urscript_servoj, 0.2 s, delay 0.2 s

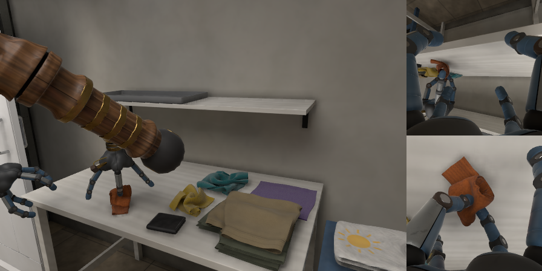R joints 28 52 -89 96 50 -90 18, 621 18 70, 6 6 -100, 66 75 8, 9, tips 0 -14 179, 116 0 177, 0 14 179, -127 0 172. L joints 79 -36 -26 134 30 -97 -122, 446 261 77, 61 -35 -71, -15 83 -54, 140, tips 0 80 179, 80 0 179, 0 -80 179, -80 0 179. Torso joints 436. Base. Camera -96 -758 545, 85 46 -25, 47 -88 -3
servoj([0.4812, 0.9004, -1.5584, 1.6837, 0.8734, -1.5721, 0.3184]) # right
rq_move(244) # right
set_thumb([0.000, -0.014, 0.179]) # right
set_index([0.116, 0.000, 0.177]) # right
set_middle([0.000, 0.014, 0.179]) # right
set_ring([-0.127, 0.000, 0.172]) # right
servoj([1.3708, -0.6253, -0.4603, 2.3421, 0.5274, -1.6982, -2.1255]) # left
rq_move(72) # left
set_thumb([0.000, 0.080, 0.179]) # left
set_index([0.080, 0.000, 0.179]) # left
set_middle([0.000, -0.080, 0.179]) # left
set_ring([-0.080, 0.000, 0.179]) # left
set_torso([0.436])
set_base([0.000, 0.000, 0.0000])

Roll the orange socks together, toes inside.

servoj([0.6865, 0.8118, -1.6418, 1.8571, 0.7236, -1.4101, 0.3100]) # right
rq_move(255) # right
set_thumb([0.000, -0.002, 0.171]) # right
set_index([0.115, 0.000, 0.177]) # right
set_middle([0.000, -0.005, 0.167]) # right
set_ring([-0.129, 0.000, 0.171]) # right
servoj([1.3706, -0.6256, -0.4611, 2.3430, 0.5258, -1.6975, -2.1247]) # left
set_thumb([0.000, 0.079, 0.179]) # left
set_index([0.079, 0.000, 0.179]) # left
set_middle([0.000, -0.079, 0.179]) # left
set_ring([-0.079, 0.000, 0.179]) # left
